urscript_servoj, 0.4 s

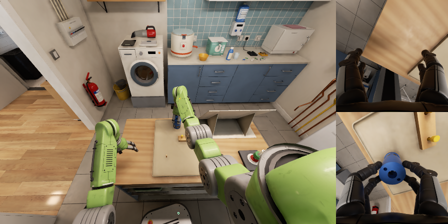R joints 4 33 29 34 140 119 -10, 647 -242 947, 0 0 -100, -83 56 0, 44, tips 18 -29 147, 18 31 147, -18 32 147, -18 -30 147. L joints -7 -29 81 57 126 140 -118, 455 151 979, 0 0 -100, 31 -95 0, 126, tips 18 74 147, 18 -74 147, -18 -74 147, -18 74 147. Torso joints 802. Base. Camera 111 -21 1648, 66 -18 -73, -26 -97 0
servoj([0.0775, 0.5797, 0.5090, 0.5965, 2.4390, 2.0687, -0.1824]) # right
rq_move(166) # right
set_thumb([0.018, -0.029, 0.147]) # right
set_index([0.018, 0.031, 0.147]) # right
set_middle([-0.018, 0.032, 0.147]) # right
set_ring([-0.018, -0.030, 0.147]) # right
servoj([-0.1265, -0.5025, 1.4162, 0.9877, 2.2017, 2.4354, -2.0631]) # left
rq_move(0) # left
set_thumb([0.018, 0.074, 0.147]) # left
set_index([0.018, -0.074, 0.147]) # left
set_middle([-0.018, -0.074, 0.147]) # left
set_ring([-0.018, 0.074, 0.147]) # left
set_torso([0.802])
set_base([0.000, 0.000, 0.0000])

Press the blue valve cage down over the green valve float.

rq_move(207) # right
set_thumb([0.018, 0.007, 0.130]) # right
set_index([0.018, -0.018, 0.121]) # right
set_middle([-0.018, -0.019, 0.120]) # right
set_ring([-0.018, 0.018, 0.122]) # right
set_base([0.000, 0.000, 0.0002])
